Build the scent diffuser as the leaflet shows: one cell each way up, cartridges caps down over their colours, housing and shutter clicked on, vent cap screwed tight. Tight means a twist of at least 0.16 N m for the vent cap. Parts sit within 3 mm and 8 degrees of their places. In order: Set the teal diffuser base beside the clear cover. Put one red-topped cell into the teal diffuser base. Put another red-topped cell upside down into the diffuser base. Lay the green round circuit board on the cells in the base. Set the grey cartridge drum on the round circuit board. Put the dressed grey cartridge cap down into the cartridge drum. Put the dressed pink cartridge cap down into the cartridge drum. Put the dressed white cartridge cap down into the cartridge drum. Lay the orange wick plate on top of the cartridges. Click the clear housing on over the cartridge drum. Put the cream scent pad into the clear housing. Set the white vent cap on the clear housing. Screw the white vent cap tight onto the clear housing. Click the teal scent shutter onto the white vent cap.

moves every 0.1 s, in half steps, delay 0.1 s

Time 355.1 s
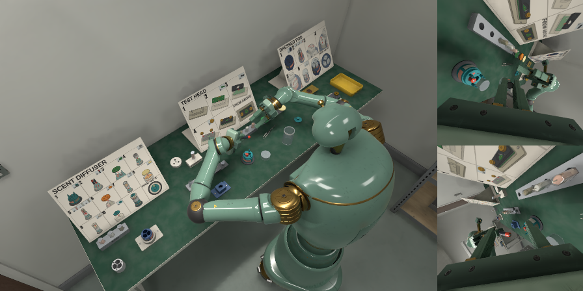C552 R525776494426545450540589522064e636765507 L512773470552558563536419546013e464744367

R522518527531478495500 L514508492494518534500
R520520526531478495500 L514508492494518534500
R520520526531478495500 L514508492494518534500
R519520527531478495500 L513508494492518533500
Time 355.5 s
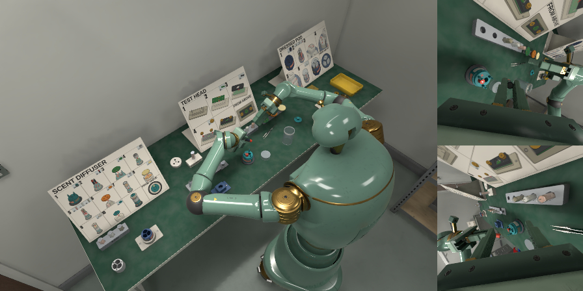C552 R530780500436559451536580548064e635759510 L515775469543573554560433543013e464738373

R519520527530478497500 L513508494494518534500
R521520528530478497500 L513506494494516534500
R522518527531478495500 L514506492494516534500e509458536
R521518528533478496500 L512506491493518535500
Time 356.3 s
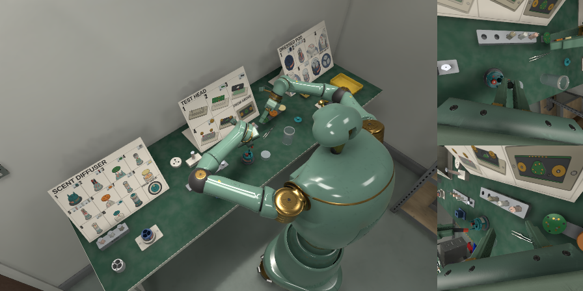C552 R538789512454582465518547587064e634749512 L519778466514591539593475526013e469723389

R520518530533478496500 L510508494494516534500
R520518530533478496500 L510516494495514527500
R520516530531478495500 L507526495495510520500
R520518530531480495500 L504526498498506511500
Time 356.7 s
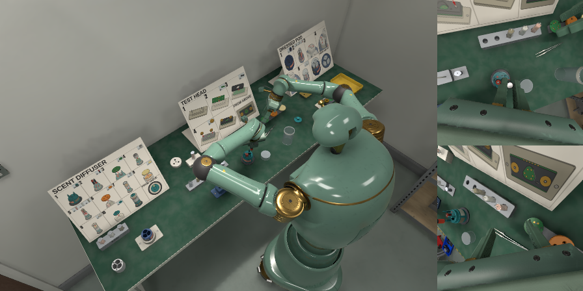C552 R542793519461589478503525597064e635746513 L521781465498594535599497516013e473718396

R518518529530480497500 L501520498
R514522527527480497500 L501510498500500500500
R512524523524482498500
R505522515515490497500
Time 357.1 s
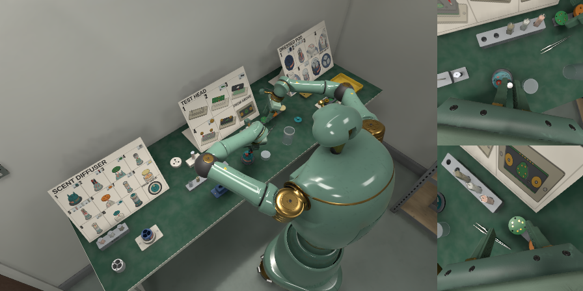C552 R545798525465593491489505599064e636745513 L521785465495594534599500514013e473719397

R501516505
R500510500503500499500
hold
hold
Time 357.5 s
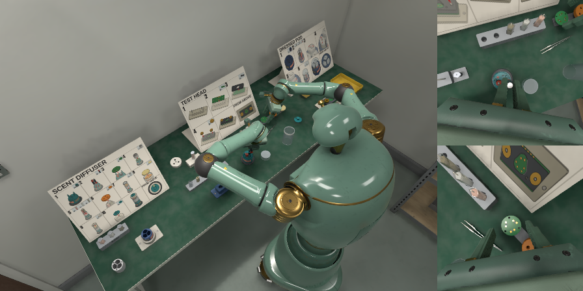C552 R546801527466594495486500599064e636746513 L521785465495594534599500514013e473719397

hold
L501486498
L501470498
L501466498
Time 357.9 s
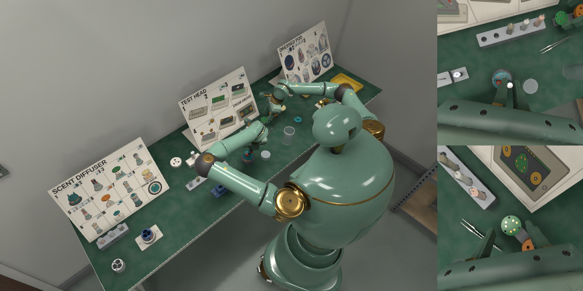C552 R546801527466594496486500599064e636746513 L521783465495594534599500514013e473718397

L501472498
L500488500
L500502500
hold
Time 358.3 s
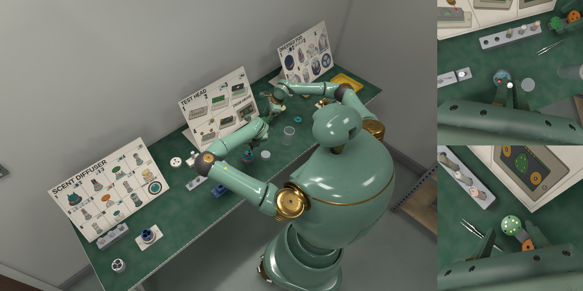C552 R546801527466594496486500599064e636746513 L521779465495594534599500514013e474716396

hold
hold
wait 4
L501494498500502500500
L501492498502504501500
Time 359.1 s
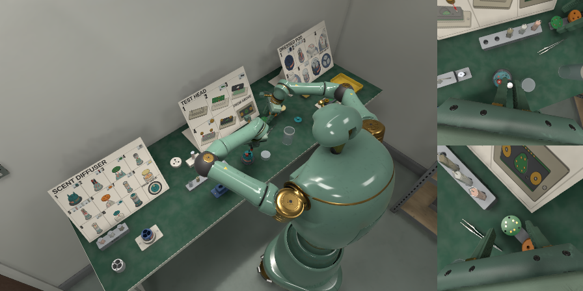C552 R546801527466594496486500599064e636746513 L522780465495594534599500514013e473716396

L501496498
L501504498
L501506498
hold
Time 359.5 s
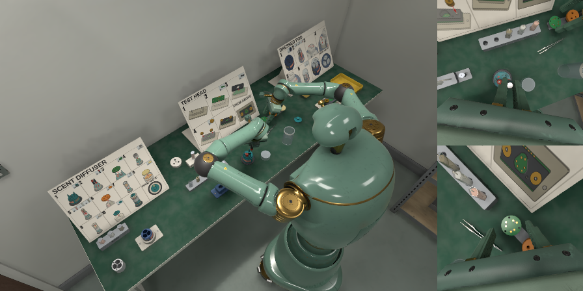C552 R546801527466594496486500599064e636746513 L522779465496594535599500512013e473716396

hold
hold
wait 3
L500494500
L500490500498500499500
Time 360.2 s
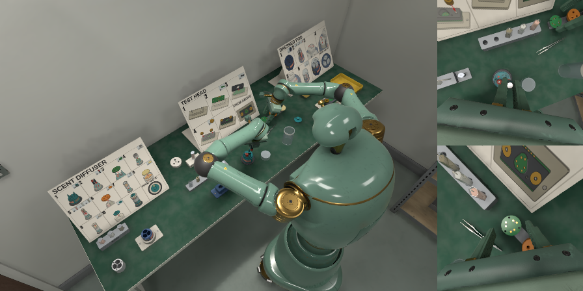C552 R546801527466594496486500599064e636746513 L522779465496594535599500512013e473716396

L500496500
L500504500
L501506498
L501502498
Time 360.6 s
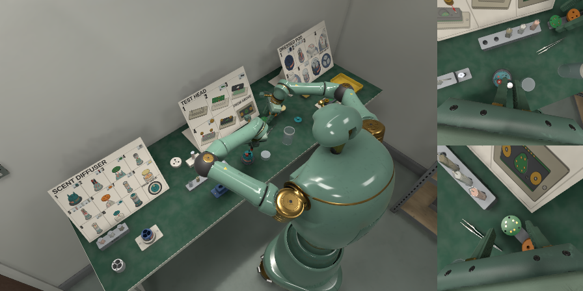C552 R546801527466594496486500599064e636746513 L522780465496594534599500512013e473716396

hold
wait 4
L500512500500498500500
L500526500
L501528498
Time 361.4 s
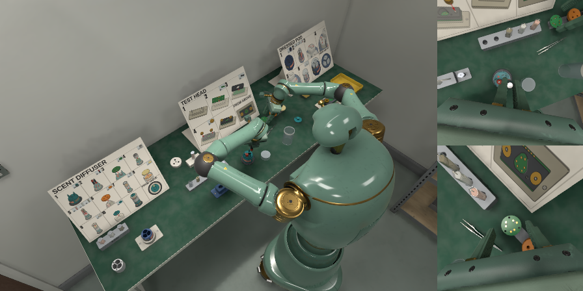C552 R546801526466594496486500599064e636746513 L522781465496594534599500513013e473718397

L501518498
L501510498
hold
hold
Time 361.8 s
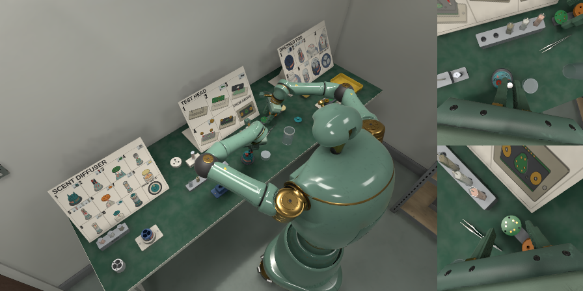C552 R546801526466594496486500599064e636746513 L522785465496594534599500513013e473720397

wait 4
L498498499
L494500499
L490502497
L490504497
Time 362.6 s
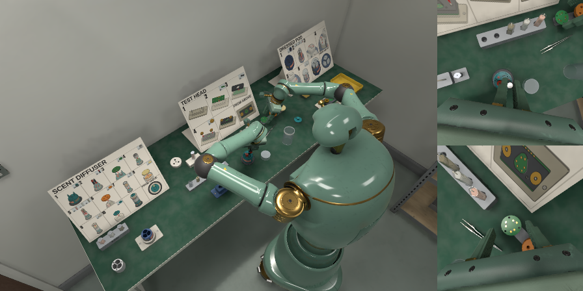C552 R546801527466594496486500599064e636746513 L520785465496594534599500513013e473720396

L492504498
L496506500502498501500
L498508499
L501510498500500500500
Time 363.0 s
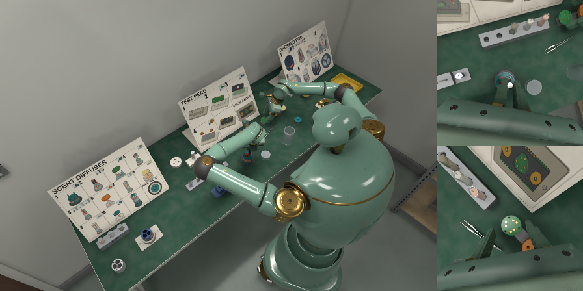C552 R546801527466594496486500599064e636746513 L519787465495594534599500514013e472721396

L501510498
L501510498
L501510498
L501510498
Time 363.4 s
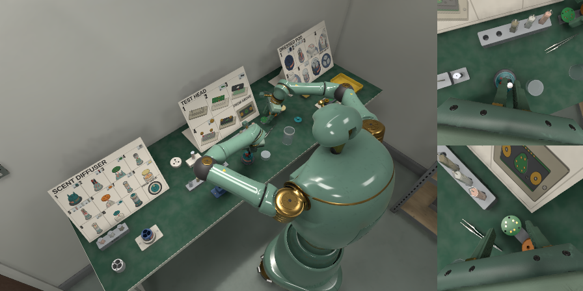C552 R546801527466594496486500599064e636746513 L519789465495594534599500514013e472722396

L500510500
L500510500e501500503
L501510498e501500503
L501510498e502500504
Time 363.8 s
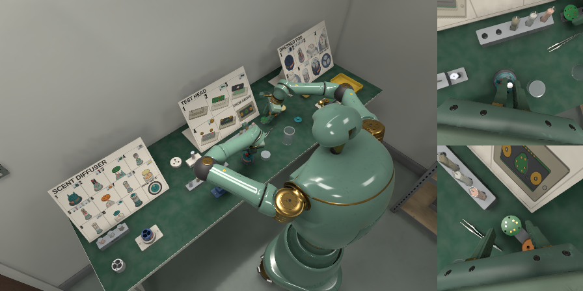C552 R546801526466594496486500599064e636746513 L519792465495594534599500514013e472723396

L501508498e498504499
L500508500
L500506500
hold
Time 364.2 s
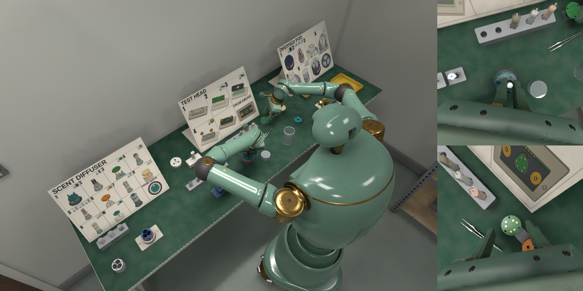C552 R546801527466594496486500599064e636746513 L519794465495594534599500514013e472724397

hold
hold
L501500498500500500511
hold
hold
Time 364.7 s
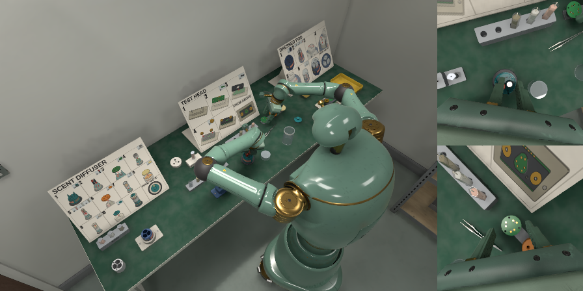C552 R546801527466594496486500599064e636746513 L519794465495594534599500514024e472724397

hold
hold
hold
R496506500 L498482496
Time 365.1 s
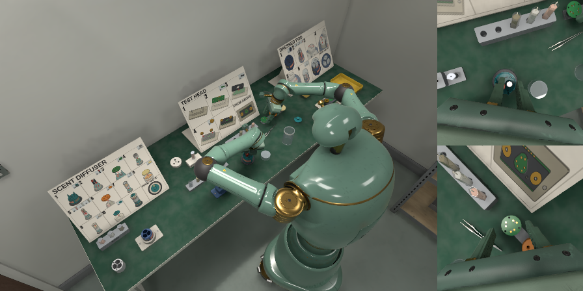C552 R546801527466594496486500599064e636746513 L519794465496594534599500514024e472724397

R493514500 L487468490500496500500
R494518499499500502500 L462462471500490500500
R494518499 L439464450500486500500
R497512498 L423466438500484500500
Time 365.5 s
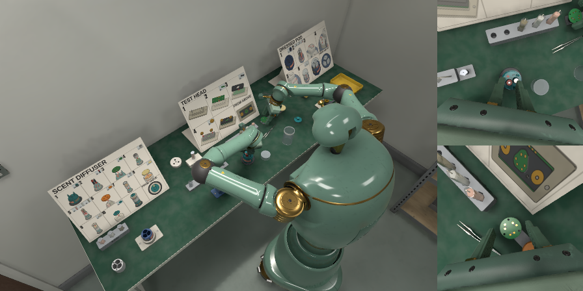C552 R544804527466594495486500599064e634748513 L512787459493594534598500520024e469720387

R498508499 L417466435500482500500
R500504500 L416464434500480500500
L416464434499480502500
L416466437499482502500e497492403
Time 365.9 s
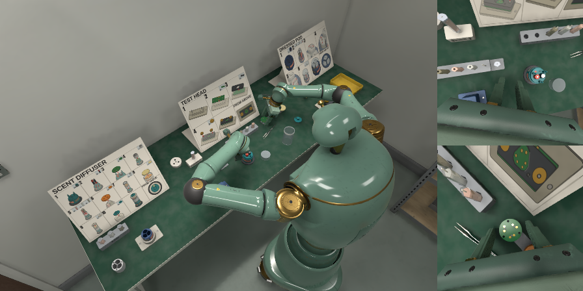C552 R544806527466594495486500599064e634749513 L494780446489594533594499533024e464719365

L423468441499484502500e502494413
L437474449498486499500e505500429
L449480461498488499500e507504444
L466486475499492502500e505500468
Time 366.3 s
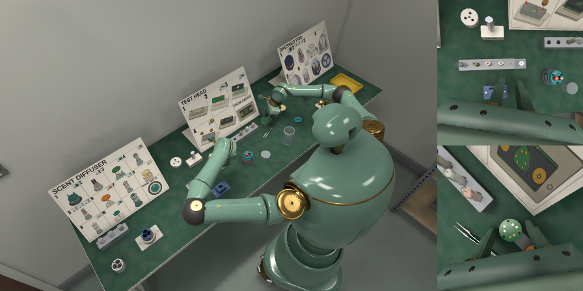C552 R544806527466594495486500599064e634749512 L480774435486594532591499542024e465719349

L481492484499494502500
L492494493
L498498496
hold
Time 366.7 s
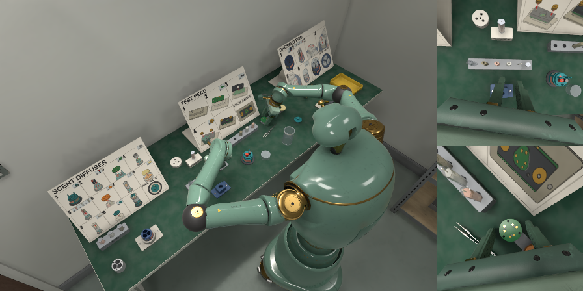C552 R544806527466594495486500599064e634749512 L478773433485594531589500545024e466719347

hold
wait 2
R501500498500500500472
hold
hold
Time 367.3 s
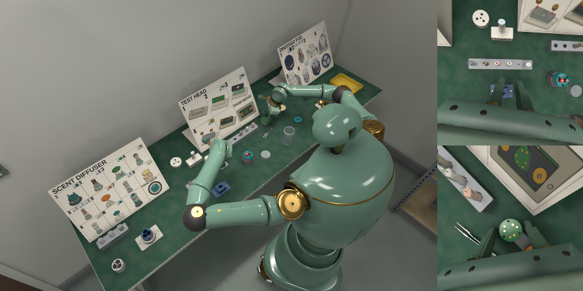C552 R544806527466594495486500599044e634749512 L478773433485594531589500545024e466719347

hold
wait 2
R500482496
R495466488
R486452464
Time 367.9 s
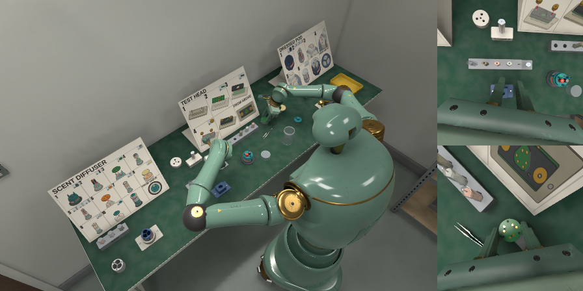C552 R544804526466594495486500599044e634747513 L478773433485594531589500545024e466719347

R475448439
R468448423
R466452415
R463462409500502500500
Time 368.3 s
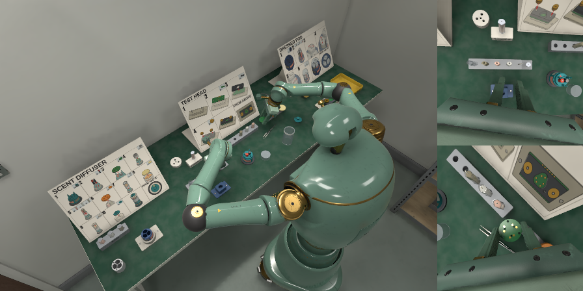C552 R539793513466594495486500599044e630743513 L478773433485594531589500545024e466719347

R462472406
R462486403
R462494403
R460500402498502499500
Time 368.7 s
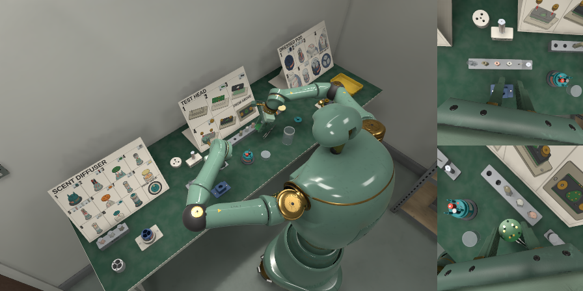C552 R531789493466594496487500599044e619742512 L478773433485594531589500545024e466719347

R460500402
R461502408
R466502415
R474504429499500502500
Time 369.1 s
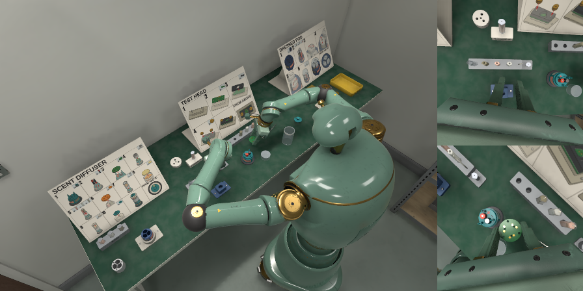C552 R522789473467594496488500599044e605743507 L478773433485594531589500545024e466719347

R479506448
R489510471
R497510489
hold
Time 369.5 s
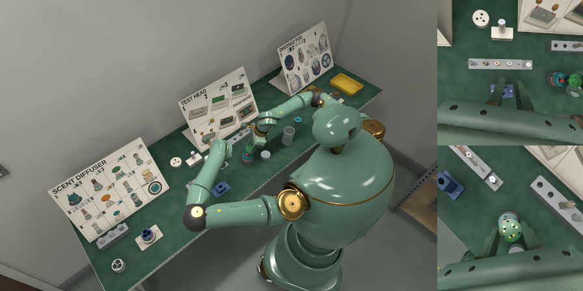C552 R519791464466594496488500599044e600744504 L478773433485594531589500545024e466719347

hold
hold
hold
R500500500500502500500
hold
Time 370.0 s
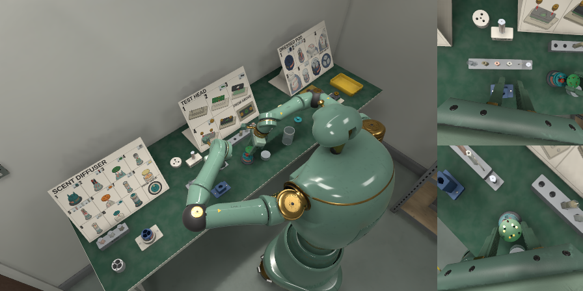C552 R519791464466594496489500599044e600744504 L478773433485594531589500545024e466719347

hold
hold
R494502494502498501500
R487506490502496501500
R489510491
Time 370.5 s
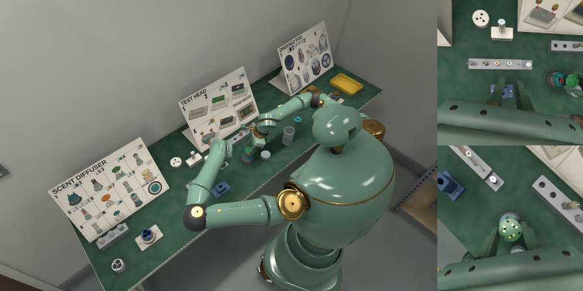C552 R517792463466594496488500599044e599745503 L478773433485594531589500545024e466719347

R494510494
R498512499
R500512500
R502510501
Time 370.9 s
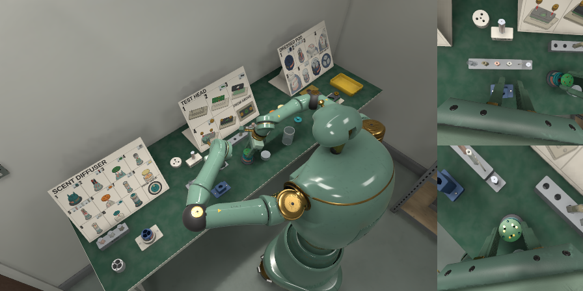C552 R516795463466594496487500599044e598746503 L478773433485594531589500545024e466719347

R502506501
R500504500
hold
hold
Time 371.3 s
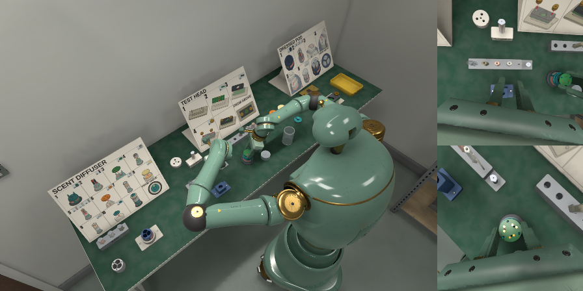C552 R516796463466594496487500599044e598747503 L478773433485594531589500545024e466719347

hold
R503500499500500500521
hold
hold
R500498500
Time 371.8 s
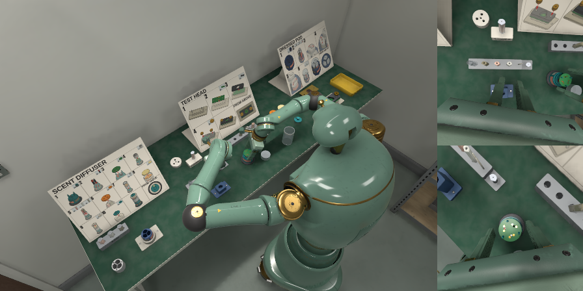C552 R517796463466594496487500599065e598747503 L478773433485594531589500545024e466719347

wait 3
R501480498
R500460500
R492450509500502500500
R486452520500504500500
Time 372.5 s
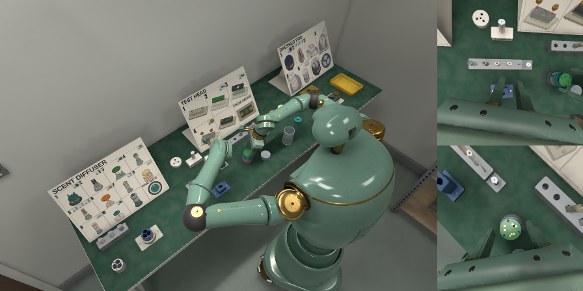C552 R516791463466594496487500599065e598743503 L478773433485594531589500545024e466719347

R486464520500504500500
R492478514499504502500
hold
R501498503
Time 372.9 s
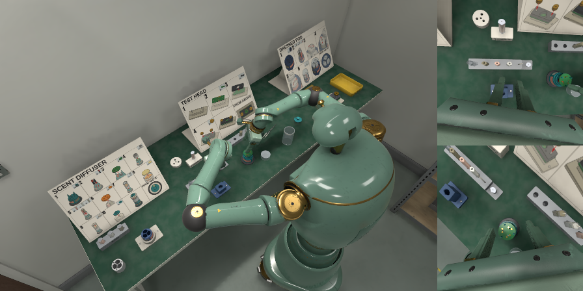C552 R514784467465594497490500600065e597740503 L478773433485594531589500545024e466719347

R500500500
hold
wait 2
B501501501
B502504504
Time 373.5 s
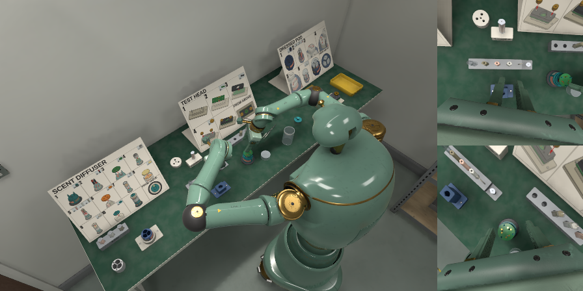C552 R514784467465594497491500600065e597740503 L478773433485594531589500545024e466719347

B504507509
B507511515
B510516520
B512520524
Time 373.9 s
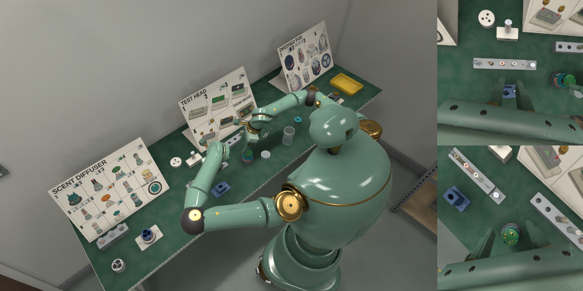C552 R507784463465593495487500599065e587740502 L472773429484594530588500548024e462719341

B514523529
B516527534
B518530537
B520533540
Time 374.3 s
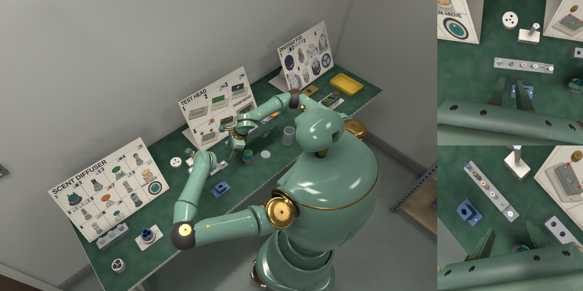C552 R488784453465594492478500598065e563740498 L456773415481594529583500555024e454719326

B521536544
B522538547
B523540549
B524541550
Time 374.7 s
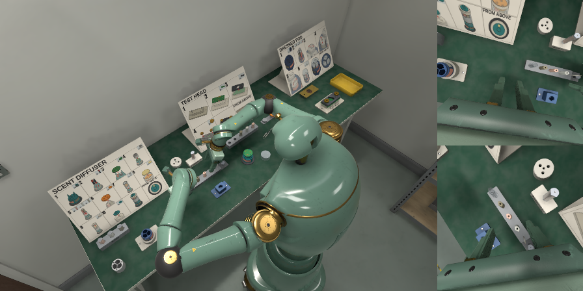C552 R462784434467594488466500594065e529740489 L436773393478594526575500566024e445719303

B525543552
B525543553
B525543553
B524543552
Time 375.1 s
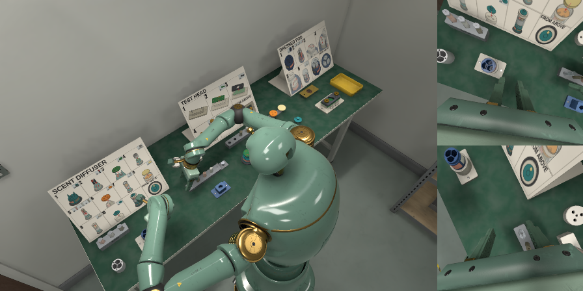C552 R435784409469594483452500588065e493740473 L415773364474594522564500577024e438719276

B524543552
B524541550
B523539549
B522538546
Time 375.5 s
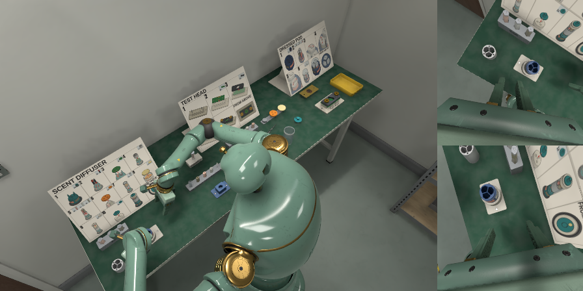C552 R413784380472594479439500579065e461740452 L400773332471594518552499585024e436719249

B521536543
B519533540
B517530537
B516527533
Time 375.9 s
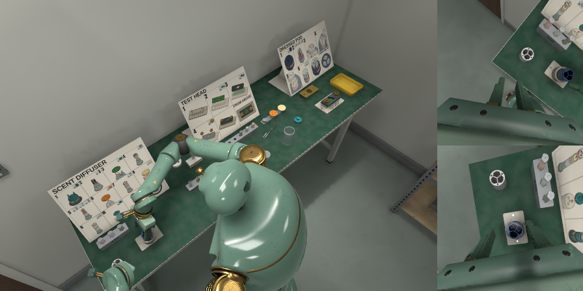C552 R398784353475594475430500571065e437740432 L391773304469594515541499591024e437719228

B514523529
B512519524
B510515519
B507511514
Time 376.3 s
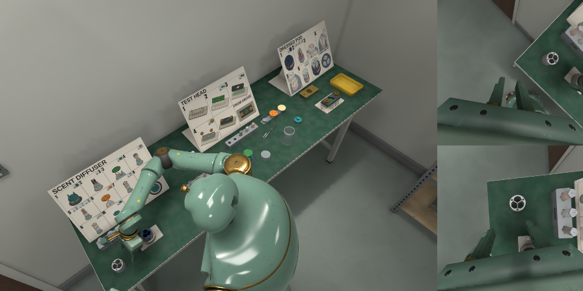C552 R390784335477594473424500565065e424740418 L387773286468594512534499594024e439719215

B504507509
B502504504
hold
hold
